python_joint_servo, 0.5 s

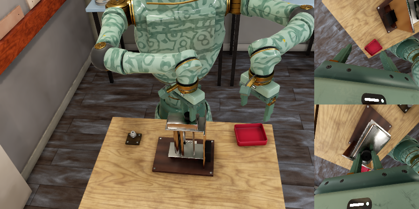R joints 98 13 -85 82 127 -116 -16, 514 -24 231, 0 1 -100, -83 -56 0, 28. L joints 104 32 -88 82 133 -117 29, 562 183 269, 1 0 -100, -87 -50 -1, 84. Torso joints 302. Camera 1248 -108 955, -74 -2 -67, 6 99 -10
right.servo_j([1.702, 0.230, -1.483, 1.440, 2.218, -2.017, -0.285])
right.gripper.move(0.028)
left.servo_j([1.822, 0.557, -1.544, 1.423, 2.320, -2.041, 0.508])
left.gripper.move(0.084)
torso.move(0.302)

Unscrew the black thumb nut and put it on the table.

right.servo_j([1.565, 0.214, -1.286, 1.446, 2.198, -2.247, -1.274])
right.gripper.move(0.019)
left.servo_j([1.822, 0.555, -1.545, 1.422, 2.320, -2.041, 0.509])
